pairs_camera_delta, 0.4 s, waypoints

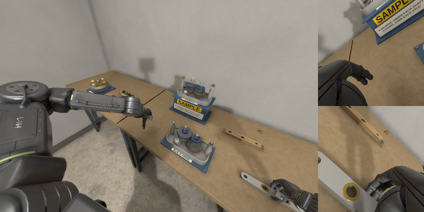R 486 365 443, 0 79 61, 61 -49 63, 29, tips 13 17 105, 20 59 105, 5 59 105, -8 34 53, -18 33 47. L -68 88 607, 0 79 62, -30 59 -75, 75, tips 13 4 104, 20 -83 105, 5 -83 105, -8 -34 55, -17 -33 50. Base. Camera 575, 0 -79 -62

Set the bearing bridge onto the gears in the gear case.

R: position x=-7 y=-25 z=-10 grip=-15 thumb thumb_x=+2 thumb_y=+21 thumb_z=-6 index index_x=-1 index_y=-12 index_z=-3 middle middle_x=+0 middle_y=-12 middle_z=-4 ring ring_x=+0 ring_y=+0 ring_z=-3 little little_x=+0 little_y=+0 little_z=-2 | L: position x=+0 y=+0 z=+0 grip=-1 thumb thumb_x=+0 thumb_y=+0 thumb_z=+0 index index_x=+0 index_y=+0 index_z=+0 middle middle_x=+0 middle_y=+0 middle_z=+0 ring ring_x=+0 ring_y=+0 ring_z=+0 little little_x=+0 little_y=+0 little_z=+0
